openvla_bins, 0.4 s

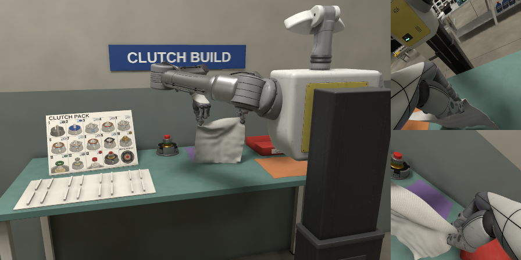R 235 -50 1540, 1 97 25, -24 -24 94, 0, tips 17 40 135, 25 53 135, 7 54 136, -11 46 60. L 23 -37 1489, 0 97 25, -55 -21 81, 0, tips 17 -43 135, 18 -55 135, 7 -49 68, -11 -46 60. Base. Camera 564, 0 -97 -25

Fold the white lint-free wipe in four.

133 151 114 128 130 128 0 128 128 128 128 128 128 128 128 128 128 128 128 133 152 114 128 128 128 0 128 128 128 128 128 128 128 128 128 128 128 128 128 128 128
